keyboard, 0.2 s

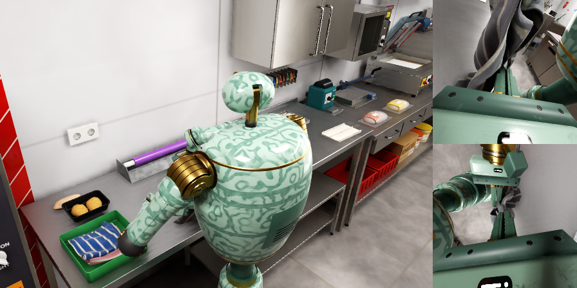R -72 862 1249, -3 100 3, -72 -4 70, 3. L -52 981 1231, 85 34 41, 47 -12 -88, 2. Base. Camera 1105, 1 48 88, 100 -3 0

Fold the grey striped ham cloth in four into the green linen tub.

R> r1 w1 e4 L> a3 r2 s2 q1 x2
